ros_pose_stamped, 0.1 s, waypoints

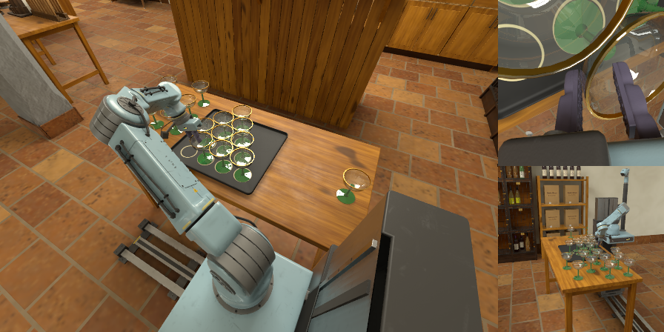R 493 -347 100, -41 2 -91, -91 -1 41, 27. Base. Camera -23 117 707, 31 -57 -76, -88 -48 0
pose: {position: {x: 0.4928, y: -0.3469, z: 0.0999}, orientation: {x: 0.693, y: -0.690, z: -0.156, w: 0.141}}
gripper: {position: 0.0267}
base: {forward: 0.0000, left: 0.0000, turn_left: 0.000}

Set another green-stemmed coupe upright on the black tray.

pose: {position: {x: 0.5067, y: -0.3473, z: 0.1249}, orientation: {x: 0.693, y: -0.689, z: -0.156, w: 0.142}}
base: {forward: 0.0006, left: 0.0000, turn_left: 0.000}
